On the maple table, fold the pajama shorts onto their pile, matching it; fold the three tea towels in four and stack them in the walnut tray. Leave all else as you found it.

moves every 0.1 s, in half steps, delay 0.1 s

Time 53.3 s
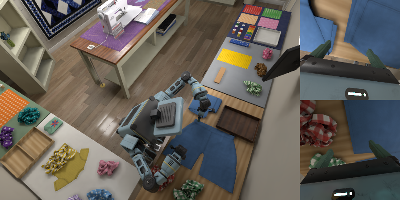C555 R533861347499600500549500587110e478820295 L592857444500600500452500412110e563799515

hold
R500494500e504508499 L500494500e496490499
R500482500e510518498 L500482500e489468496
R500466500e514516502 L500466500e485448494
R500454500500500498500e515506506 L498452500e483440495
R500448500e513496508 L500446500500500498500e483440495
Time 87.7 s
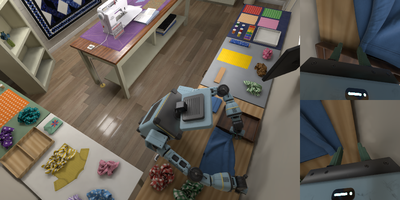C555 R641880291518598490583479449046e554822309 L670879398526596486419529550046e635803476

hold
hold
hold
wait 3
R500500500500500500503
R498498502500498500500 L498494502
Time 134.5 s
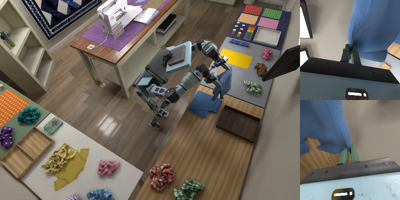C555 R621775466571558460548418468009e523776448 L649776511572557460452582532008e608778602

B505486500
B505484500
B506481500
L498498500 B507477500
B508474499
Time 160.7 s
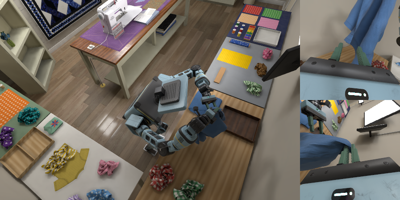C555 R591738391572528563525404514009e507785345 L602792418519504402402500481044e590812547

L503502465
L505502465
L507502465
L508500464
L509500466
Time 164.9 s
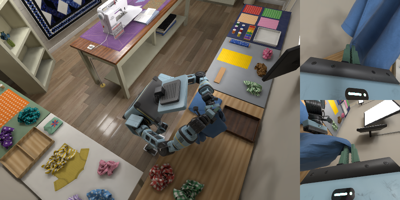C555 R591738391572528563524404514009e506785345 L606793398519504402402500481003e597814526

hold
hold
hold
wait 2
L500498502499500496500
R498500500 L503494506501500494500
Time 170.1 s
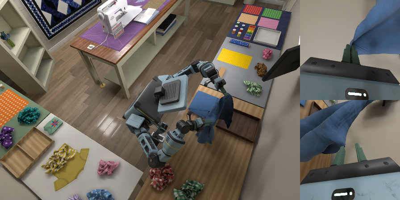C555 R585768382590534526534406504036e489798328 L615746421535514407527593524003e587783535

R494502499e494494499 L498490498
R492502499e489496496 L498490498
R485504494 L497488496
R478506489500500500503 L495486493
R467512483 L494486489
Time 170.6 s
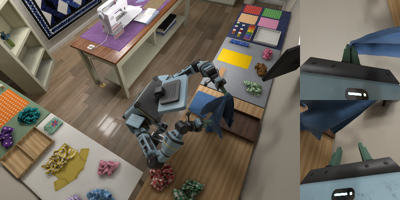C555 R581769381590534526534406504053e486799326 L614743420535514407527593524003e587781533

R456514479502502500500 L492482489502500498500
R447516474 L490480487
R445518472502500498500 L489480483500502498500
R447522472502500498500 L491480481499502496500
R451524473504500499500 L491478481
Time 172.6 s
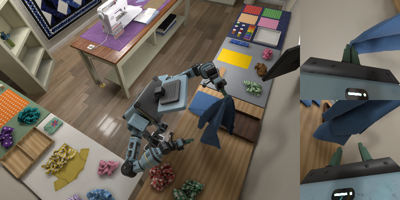C555 R555805364592524532528404492050e438820319 L605725403532514406535590526003e584770511

hold
L500498500
hold
hold
hold
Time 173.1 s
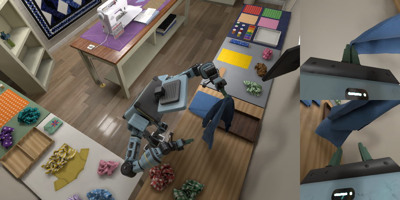C555 R555806364592524531528404492050e438820319 L605725403532514406536590526003e584770510

hold
hold
hold
hold
hold
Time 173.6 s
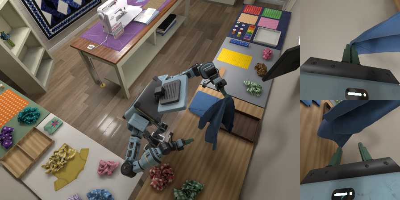C555 R555806364592524531528404492050e438820319 L605725403532514406536590526003e584770510

hold
hold
hold
hold
hold
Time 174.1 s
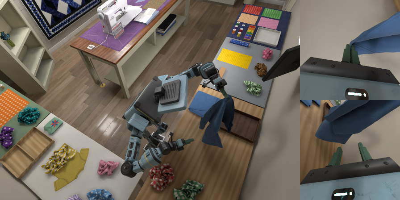C555 R555806364592524531528404492050e438820319 L605725403532514406536590526003e584770510

hold
hold
hold
hold
hold
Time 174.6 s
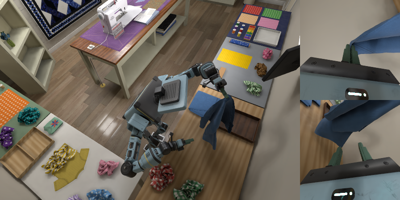C555 R555806364592524531528404492050e438820319 L605725403532514406536590526003e584770510

hold
hold
hold
hold
hold
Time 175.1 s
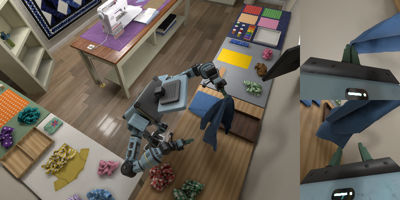C555 R555806364592524531528404492050e438820319 L605725403532514406536590526003e584770510

hold
hold
hold
hold
hold
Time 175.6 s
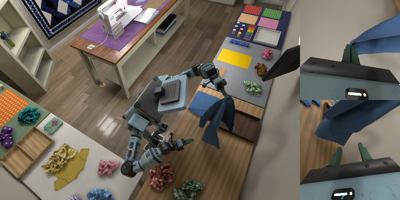C555 R555806364592524531528404492050e438820319 L605725403532514406536590526003e584770510

hold
hold
hold
hold
hold
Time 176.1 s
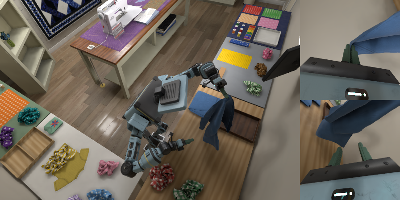C555 R555806364592524531528404492050e438820319 L605725403532514406536590526003e584770510

hold
hold
hold
hold
hold
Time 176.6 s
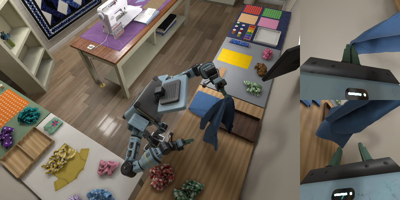C555 R555806364592524531528404492050e438820319 L605725403532514406536590526003e584770510

hold
hold
hold
hold
hold
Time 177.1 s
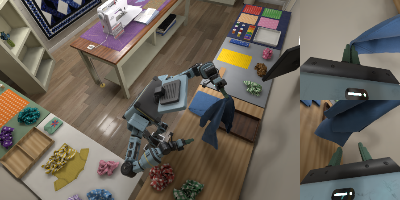C555 R555806364592524531528404492050e438820319 L605725403532514406536590526003e584770510

hold
hold
hold
hold
hold
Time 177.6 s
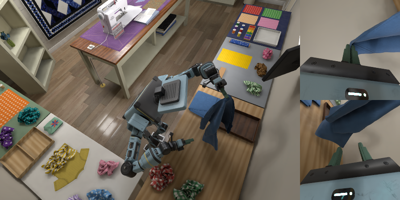C555 R555806364592524531528404492050e438820319 L605725403532514406536590526003e584770510

hold
hold
hold
hold
hold
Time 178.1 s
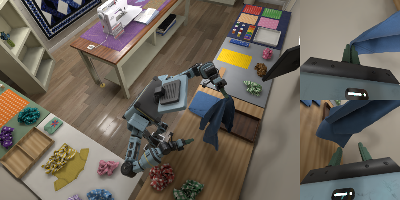C555 R555806364592524531528404492050e438820319 L605725403532514406536590526003e584770510

hold
hold
hold
hold
hold
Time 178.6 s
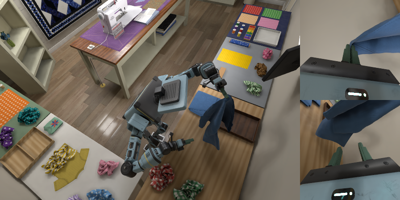C555 R555806364592524531528404492050e438820319 L605725403532514406536590526003e584770510

hold
hold
hold
hold
hold
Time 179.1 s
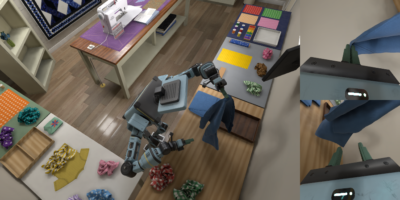C555 R555806364592524531528404492050e438820319 L605725403532514406536590526003e584770510

hold
hold
hold
hold
hold
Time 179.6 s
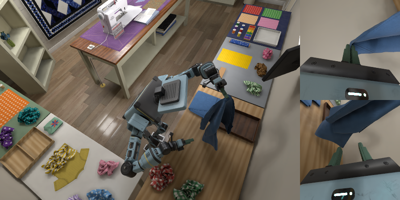C555 R555806364592524531528404492050e438820319 L605725403532514406536590526003e584770510

hold
hold
hold
hold
hold
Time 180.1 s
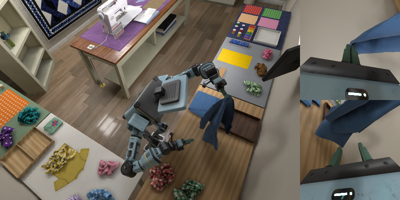C555 R555806364592524531528404492050e438820319 L605725403532514406536590526003e584770510

hold
hold
hold
hold
hold
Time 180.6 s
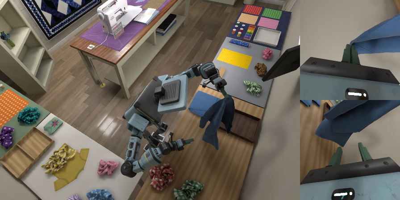C555 R555806364592524531528404492050e438820319 L605725403532514406536590526003e584770510

hold
hold
hold
hold
hold
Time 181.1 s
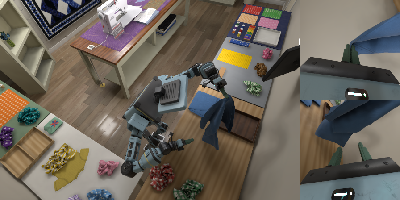C555 R555806364592524531528404492050e438820319 L605725403532514406536590526003e584770510

hold
hold
hold
hold
hold
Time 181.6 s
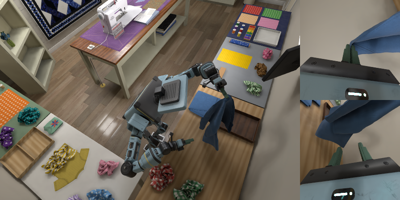C555 R555806364592524531528404492050e438820319 L605725403532514406536590526003e584770510

hold
hold
hold
R500500498502500500500 L498498500500502500500
R500502498506500501500 L496500501500504500500
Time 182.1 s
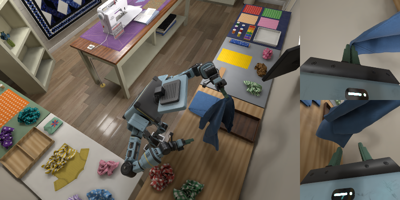C555 R555806364592524532528404491050e438820319 L605725403532514406536590526003e584770510

R498502498511500502500 L494500503500506500500
R497504496512500502500 L492502503500508500500
R497506496517502503500 L490502504500512502500
R497508496521502505500 L488502504498514502500
R497506494523500504500 L487502506498516502500
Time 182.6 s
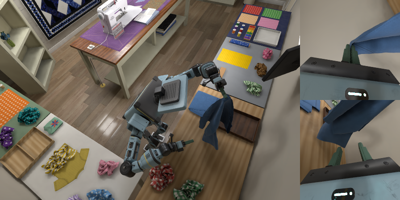C555 R554807363591522534531407478050e436820319 L602725403523515404537590523003e585772511

R497508494525500506500 L485504506498518502500
R497508494527500506500 L485504506498520502500
R497508494529500505500 L485504506498520502500
R497510494530500507500 L485502506498520502500
R497510496528500510500 L485502506498520502500
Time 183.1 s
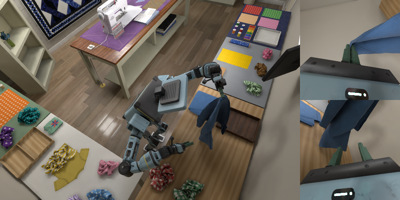C555 R554809362590518539536418455050e432821320 L598726405506514401538591515003e588777510

R497508496528500508500 L485504506498518502500
R497508496528500508500 L485504506498518502500
R498510498528500508500 L485502506498518500500
R498508498526500508500 L487504506500516500500
R500508500524500508500 L486504504502516500500
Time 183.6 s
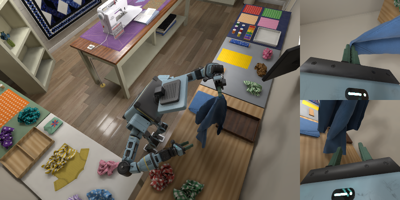C555 R553812361589514543541434437050e431821321 L595728407490513401539592509003e590780508

R502506500524498508500 L486502504502516500500
R502508502524498510500 L486504504502518500500
R502508502526498510500 L486504504502518502500e499498492
R502510502528498512500 L484504503502520502500e498500488
R500510500528498512500 L483502505502520500500
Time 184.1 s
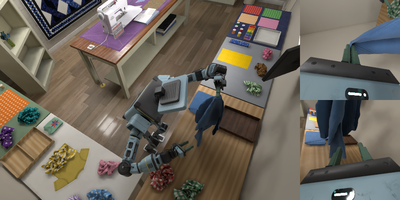C555 R554814361587511548547457423050e431823321 L591729408473516405539592504003e590782505

R502510500526498512500 L484504503500520500500
R502510502526498512500 L486504504500520502500
R502508502526498512500 L486504504501520504500
R502508500524498512500 L486502504498520502500
R502506502522498511500 L486502502498518502500
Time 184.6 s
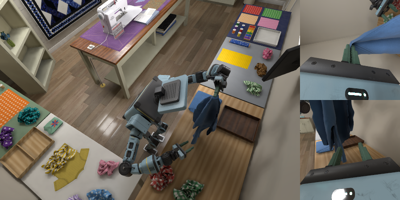C555 R554816361585509551552480417050e432825321 L587730409457516411538592498003e590783500

R502506502520498509500 L488502502498516502500
R502506500518498509500 L490502502498512502500
R502506500513498508500 L492500501496510503500
R500504500509498505500 L494500501498508502500
R500502502507500503500 L496500501
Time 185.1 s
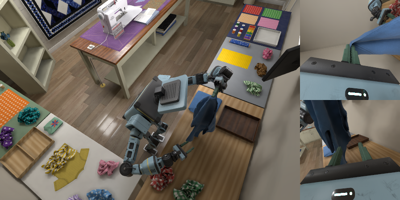C555 R555818361584507554554498416050e433827320 L585731409446514417536593492003e590784496

L498498500498502500500
hold
R500500500
hold
hold
hold
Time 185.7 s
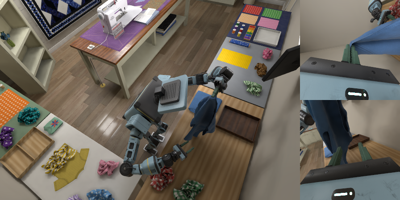C555 R555818361584507554554500416050e433827320 L584731409445514418536593491003e590785495

hold
hold
hold
hold
hold
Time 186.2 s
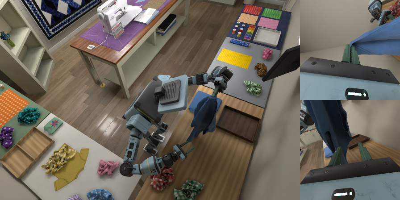C555 R555818361584507554554500416050e433827320 L584731409445514418536593491003e590785495

hold
hold
hold
hold
hold
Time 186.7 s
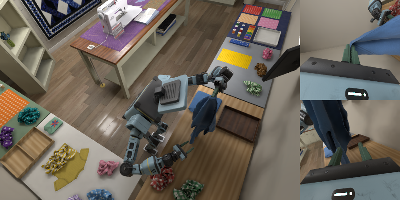C555 R555818361584507554554500416050e433827320 L584731409445514418536593491003e590785495

hold
hold
hold
hold
hold
hold
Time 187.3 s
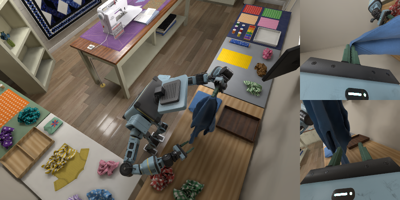C555 R555818361584507554554500416050e433827320 L584731409445514418536593491003e590785495

hold
hold
hold
hold
hold
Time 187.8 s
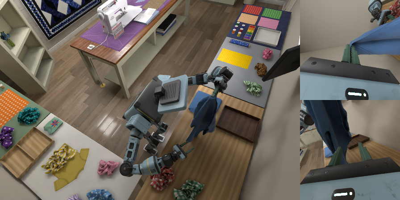C555 R555818361584507554554500416050e433827320 L584731409445514418536593491003e590785495

hold
hold
hold
hold
hold
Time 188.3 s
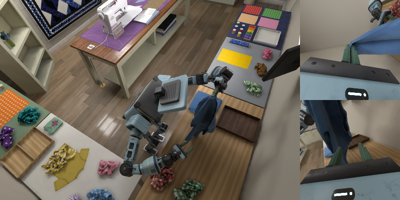C555 R555818361584507554554500416050e433827320 L584731409445514418536593491003e590785495

hold
hold
hold
hold
hold
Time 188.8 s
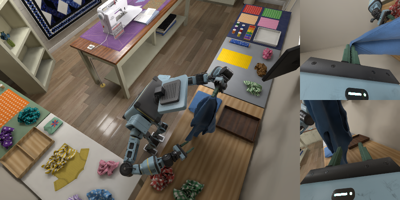C555 R555818361584507554554500416050e433827320 L584731409445514418536593491003e590785495

hold
R503496504
R509492509500500500497
R517488516502502498500
R524484521502504498500
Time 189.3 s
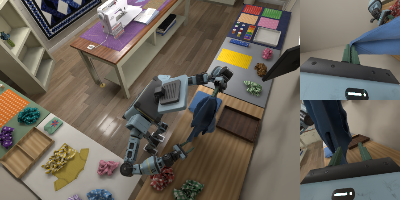C555 R556817362584507554554500416050e434827320 L584731409445514418536593491003e590785495

R528482526502506498500e533482493
R531480528502506498500
R533480529502506498500
R533482531502504498500
R531486528502504498500
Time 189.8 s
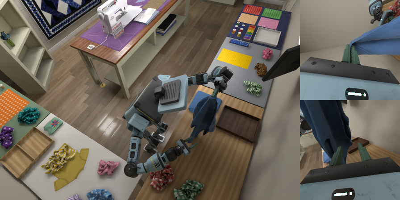C555 R564813369586505550550500414047e443823318 L584731409445514418536593491003e590785495

R528490524
R526494522
R527500518
R529502516e534496499
R531502515e536508500
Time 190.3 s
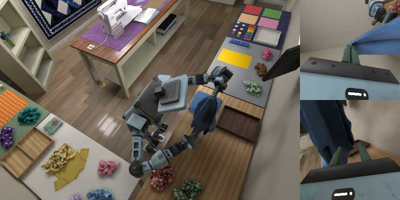C555 R572810376587503549549500413047e453816317 L584731409445514418536593491003e590785495

R531500517e536516500
R531500515e537520502
R529500514e533518503
R526500512e533514505
R522502511e527512504
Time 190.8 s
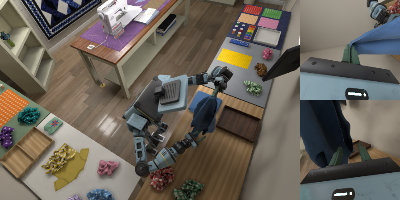C555 R581811381587504549549500413047e466820318 L584731409445514418536593491003e590785495

R518500509e523510504
R513500506e517506503
R509502505e511504502
Re504502501
hold
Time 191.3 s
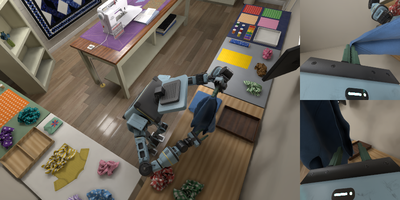C555 R585811383587504549549500413047e469822319 L584731409445514418536593491003e590784495

hold
hold
hold
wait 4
R502500502500500500489
R505500503500500500475
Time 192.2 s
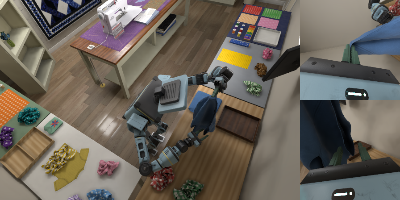C555 R585811383587504549549500413047e469822319 L584731409445514418536593491003e590785495

R507500505
R509500505500500500481
R507500503
R504500501
R502498500500500500495
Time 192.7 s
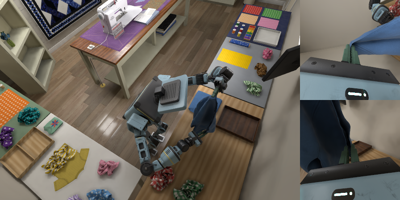C555 R586811384587504549549500413007e472822320 L584731409445514418536593491003e590785495

R502500502
hold
R500500500
hold
hold
hold
